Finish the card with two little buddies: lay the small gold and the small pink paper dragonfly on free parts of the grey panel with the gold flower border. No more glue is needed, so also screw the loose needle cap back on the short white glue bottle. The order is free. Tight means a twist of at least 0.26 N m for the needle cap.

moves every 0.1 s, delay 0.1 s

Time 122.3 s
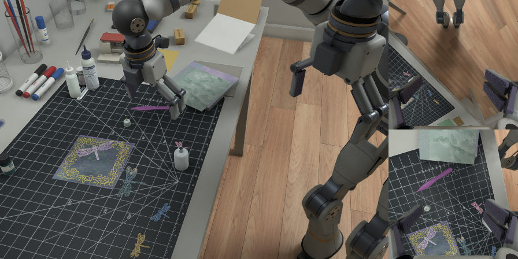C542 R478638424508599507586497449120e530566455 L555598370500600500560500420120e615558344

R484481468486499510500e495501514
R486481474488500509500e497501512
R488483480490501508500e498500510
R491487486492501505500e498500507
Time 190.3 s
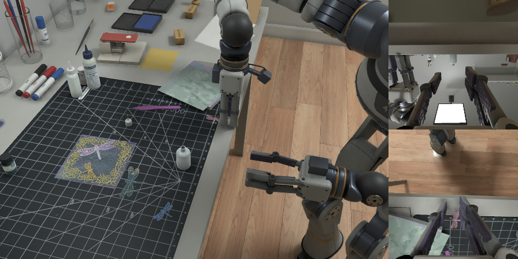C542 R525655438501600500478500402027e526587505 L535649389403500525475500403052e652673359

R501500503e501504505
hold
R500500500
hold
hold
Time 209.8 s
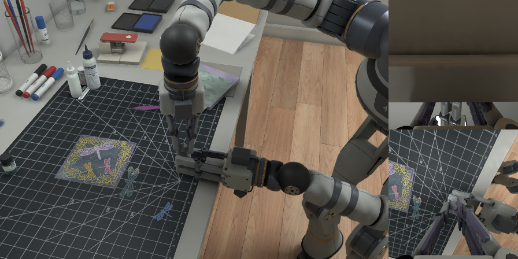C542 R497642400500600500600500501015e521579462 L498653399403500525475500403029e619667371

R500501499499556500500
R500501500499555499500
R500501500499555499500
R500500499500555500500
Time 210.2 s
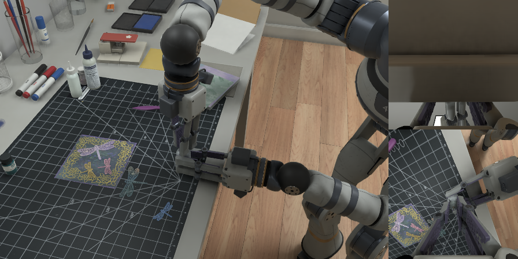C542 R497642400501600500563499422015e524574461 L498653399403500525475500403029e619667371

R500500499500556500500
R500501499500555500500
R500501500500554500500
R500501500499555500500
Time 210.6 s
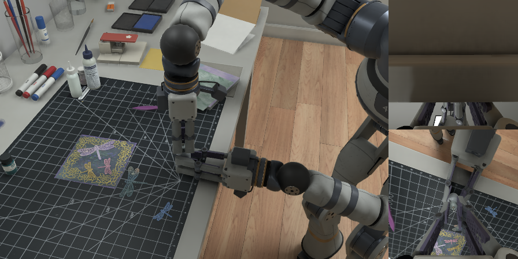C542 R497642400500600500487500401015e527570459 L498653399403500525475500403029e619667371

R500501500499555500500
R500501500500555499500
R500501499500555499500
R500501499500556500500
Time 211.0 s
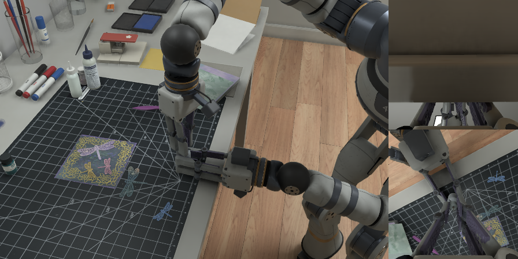C542 R497642400501600500420500440015e530566456 L498653399403500525475500403029e619667371

R500501500500555500500
R500501500500555500500
R500501500501556500500
R501502500501555499500
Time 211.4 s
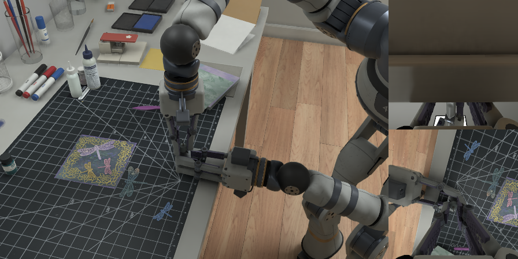C542 R497642400500600499401500515015e535561451 L498653399403500525475500403029e619667370

R500501500501541500500
R500501500501520501500
hold
hold
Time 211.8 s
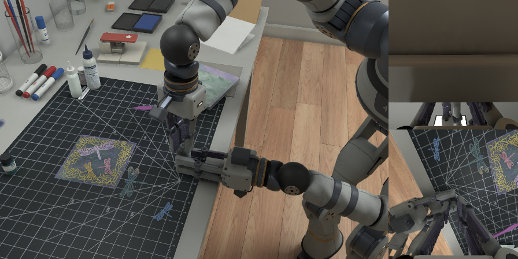C542 R497642400500600500419500559015e541558444 L498653399403500526474500403029e619667370

R500501500500499500511
hold
hold
hold
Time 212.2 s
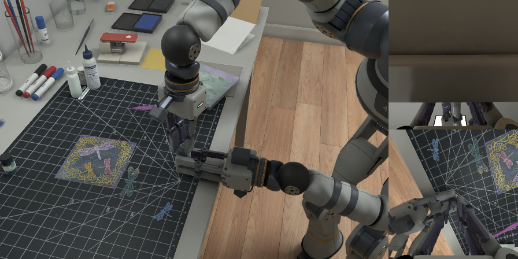C542 R497642400500600500419500559015e541558444 L498653399403500525475500403029e619667371

hold
hold
hold
hold
R500500500500492500500
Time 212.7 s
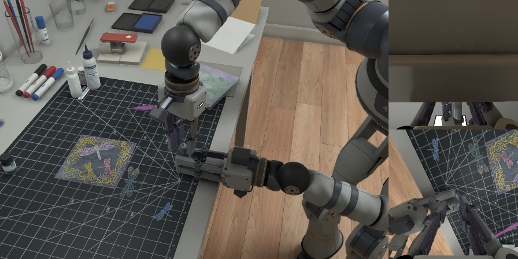C542 R497642400500600500419500559026e541558444 L498653399403500525475500403029e619667371

R500500500500482500500
R500500500500467500500
R500500500500454500500
R500499500500446500500
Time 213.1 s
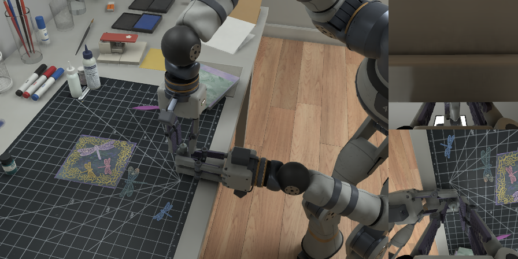C542 R497642399500600500404500528026e539559446 L498653399403500525475500403029e619667371

R500499501500445500500e488507514
R500500500500445500500
R500501500500446500500
R499500500500446500500
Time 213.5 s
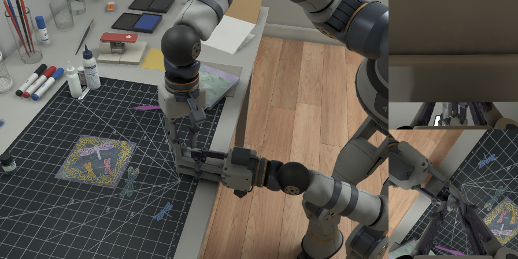C542 R497642400500600500418500443026e534562452 L498653399403500525475500403029e619668371

R500499500500445500500e489509511
R500500500500445500500
R500500500500445501500
R500501500500445501500
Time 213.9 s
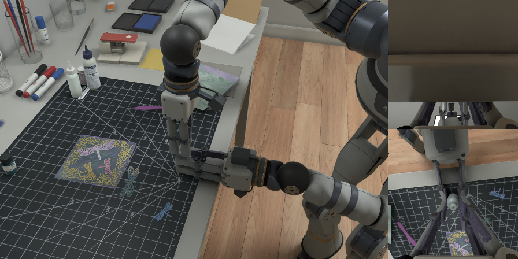C542 R497642400500600500483500401026e530565455 L498653399403500525475500403029e619667371

R500500500500445500500
R500500500500446500500e491511507
R500500500500446500500
R499500500500446500500
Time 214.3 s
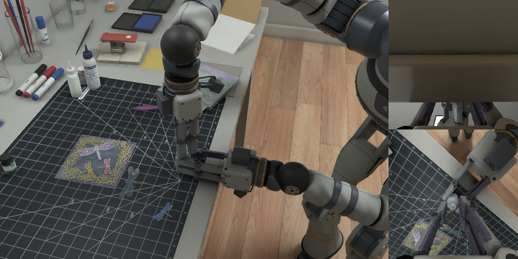C542 R497642400500600500558500419026e527569458 L498653399403500525475500403029e619667371

R500500500500445500500
R500500500500446501500e494509505
R500500500500444501500
R500500500500445501500
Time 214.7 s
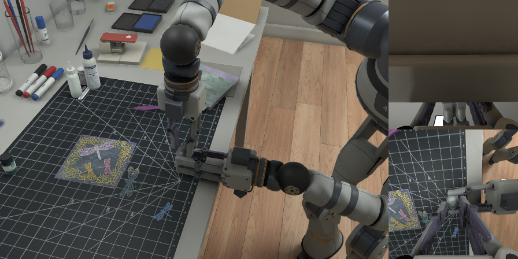C542 R497642400500600500599500485026e525573460 L498653399403500525475500403029e619667371

R500500500500445500500
R500500500500446500500
R499500500500445501500e495509503
R500501500500446501500
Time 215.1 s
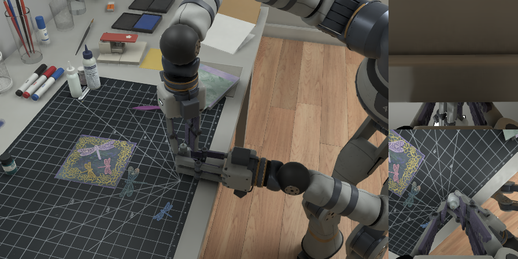C542 R497642400500600500585500552026e524574461 L498653399403500525475500403029e619667371

R500500500500446500500
R500500500501445500500
R500500500500444501500e496508502
R500501500500446501500
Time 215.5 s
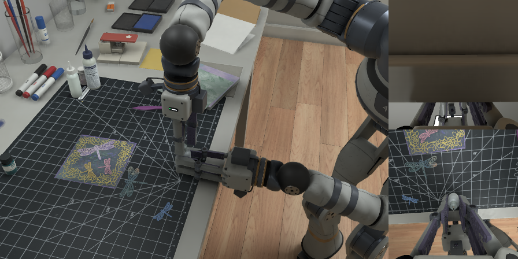C542 R496642400500600500523500597026e522577462 L498653399403500525475500403029e619667371

R500500500500449500500
R500500500500468500500
R500500500500487500500
hold
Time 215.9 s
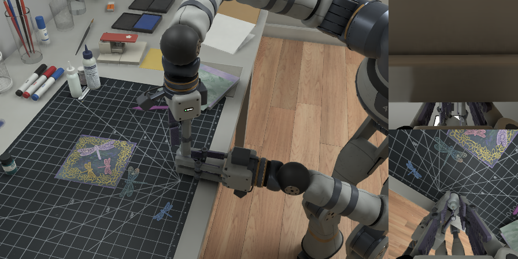C542 R497642400500600500465500594026e521580462 L498653399403500525475500403029e619667371

R500500500500500500474
hold
R500500500
hold
hold
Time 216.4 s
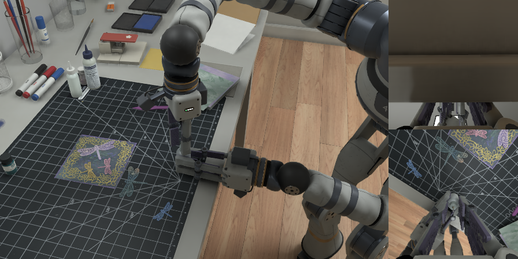C542 R497642400500600500465500594016e521580462 L498653399403500525475500403029e619667371

hold
hold
hold
R500500500500512500500
R500501500500533500500
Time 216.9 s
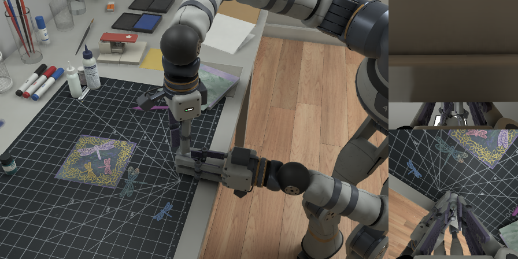C542 R497642400500600500470500596015e521579462 L498653399403500525475500403029e619667370

R500501500500549500500
R500502500500554500500
R500502500500555500500
R501502500500555499500
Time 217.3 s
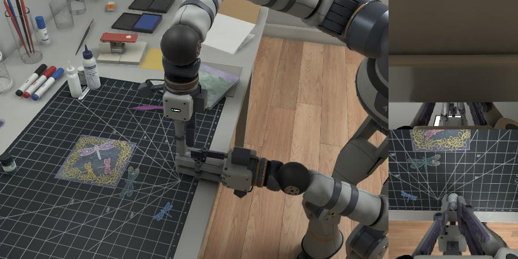C542 R496642400500600500543500590015e523576461 L498653399403500525475500403029e619667371

R501501500500555499500
R501501500500555500500
R501501499500555500500
R500501499500555499500
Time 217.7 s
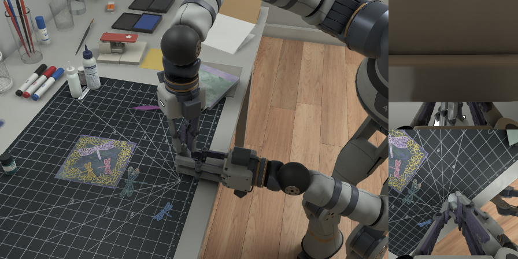C542 R497642400500600500591500541015e525573460 L499653399403500525475500403029e619667370

R500501499499555499500
R500501500499555500500
R501501500500555500500
R500501499500555499500
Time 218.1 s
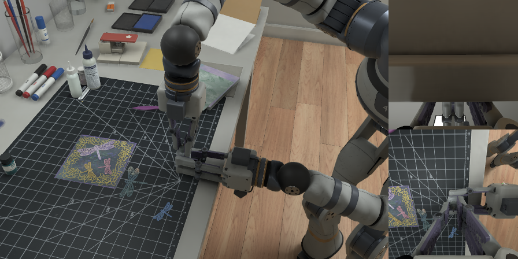C542 R497642400500600500589500454015e528568457 L498653399403500525475500403029e619667370

R500502499500555499500
R500502499500555500500
R500501499500551500500
R500501499500543500500
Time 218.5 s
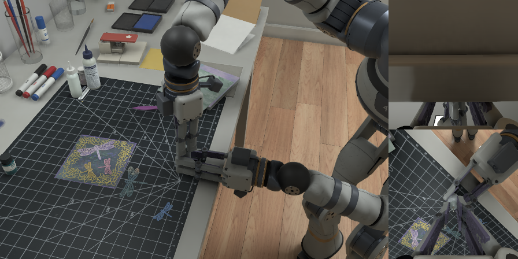C542 R497642400500600500539500408015e531565454 L498653399403500525475500403029e619667371

R500501500499539500500
R500501500499537500500
R500501500500537500500
R500501499500537500500
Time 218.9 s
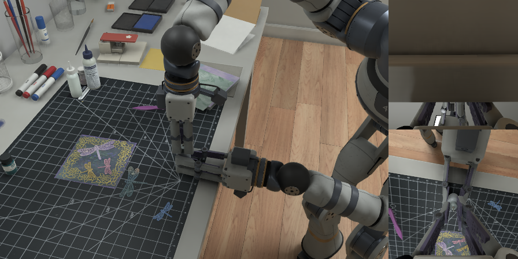C542 R497642400500600500484500401015e534562452 L498653399403500526474500403029e619667370

R500501499500532500500
R500501499500523500500
R500501500500515500500
R500501500500512500500
